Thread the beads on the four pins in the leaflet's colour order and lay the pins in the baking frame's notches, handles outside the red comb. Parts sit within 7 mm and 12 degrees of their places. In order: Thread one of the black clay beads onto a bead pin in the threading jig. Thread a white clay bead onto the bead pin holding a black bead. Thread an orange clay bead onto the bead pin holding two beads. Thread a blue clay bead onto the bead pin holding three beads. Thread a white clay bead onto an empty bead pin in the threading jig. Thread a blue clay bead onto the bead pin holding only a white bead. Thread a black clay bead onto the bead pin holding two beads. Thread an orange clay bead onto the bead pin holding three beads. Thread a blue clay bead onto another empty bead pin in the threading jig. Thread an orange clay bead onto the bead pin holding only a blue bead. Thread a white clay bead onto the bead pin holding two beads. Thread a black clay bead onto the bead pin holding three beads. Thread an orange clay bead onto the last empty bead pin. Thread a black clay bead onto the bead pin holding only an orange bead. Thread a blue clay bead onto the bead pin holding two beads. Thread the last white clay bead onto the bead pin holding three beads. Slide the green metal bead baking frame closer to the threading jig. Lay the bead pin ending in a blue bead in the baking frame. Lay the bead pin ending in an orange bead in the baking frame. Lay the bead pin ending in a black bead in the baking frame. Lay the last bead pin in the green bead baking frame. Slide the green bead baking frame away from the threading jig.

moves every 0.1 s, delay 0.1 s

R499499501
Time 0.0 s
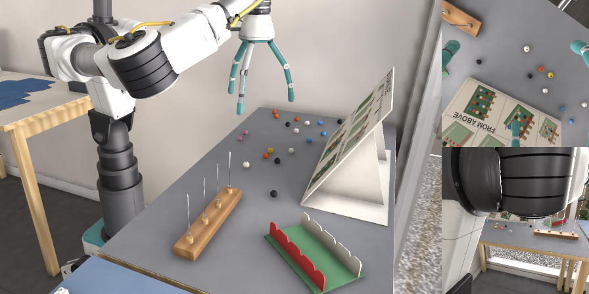C525 R521568464500600500542500591175t500404700i583548700m417548700e466533406

hold
hold
hold
R500499502
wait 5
B503503504
B511512514
B520523526
R504500506 B528534537
B534541546
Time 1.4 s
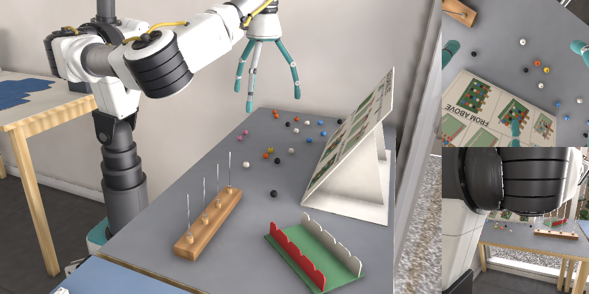C525 R528568470500600501538499593175t500404700i583548700m417548700e477533412

B536544549
B536542549
B532537544
B526529536
B518519524
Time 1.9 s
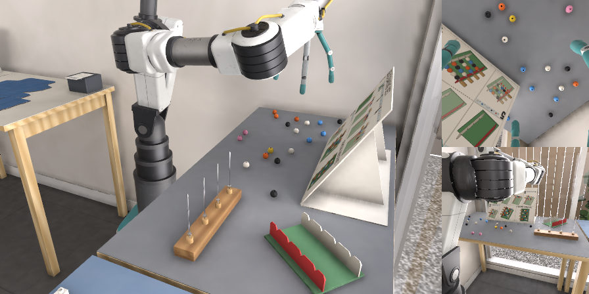C525 R564568510499600499521501598175t500404700i583548700m417548700e523533440

B508508511
hold
hold
hold
hold
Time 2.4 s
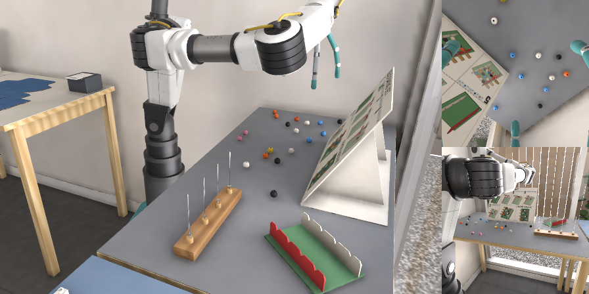C525 R570568517500600500516500599175t500404700i583548700m417548700e532533446

hold
hold
hold
hold
hold
